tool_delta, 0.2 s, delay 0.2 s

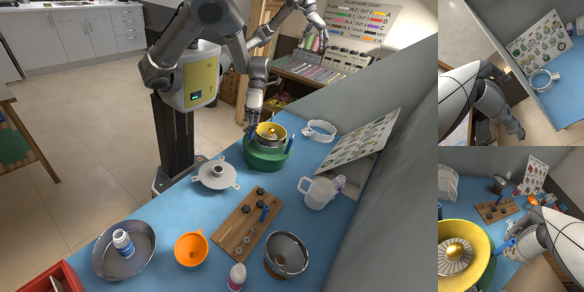R 173 481 710, 1 100 1, -21 1 -98, 9, tips 16 38 134, 26 64 135, 7 62 135, -11 47 60. L 510 268 1191, 0 100 0, -74 0 67, 104, tips 9 10 133, 25 -112 135, 7 -113 135, -11 -113 131. Base. Camera 1464, 4 65 76, 100 -7 0

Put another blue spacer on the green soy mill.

R500500533500500500491t498509498i499496499m500494497r500500500 L500500500500500500500 B500500500
